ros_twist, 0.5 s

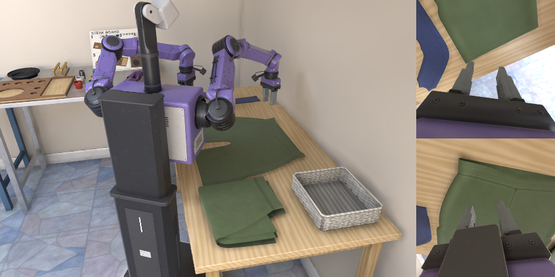R 581 -360 155, 0 0 -100, -67 -74 0, 45. L 501 39 179, 0 0 -100, -98 19 0, 45. Base. Camera -990 -527 815, 83 26 -49, 29 -96 -2

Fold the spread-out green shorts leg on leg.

right_twist: {linear: {x: 0.060, y: 0.018, z: -0.070}, angular: {x: -0.01, y: 0.01, z: -0.36}}
right_gripper: {position: 0.045}
left_twist: {linear: {x: 0.058, y: 0.006, z: -0.088}, angular: {x: 0.00, y: -0.01, z: 0.65}}
left_gripper: {position: 0.045}
cmd_vel: {linear: {x: 0.000, y: 0.000}, angular: {z: 0.000}}
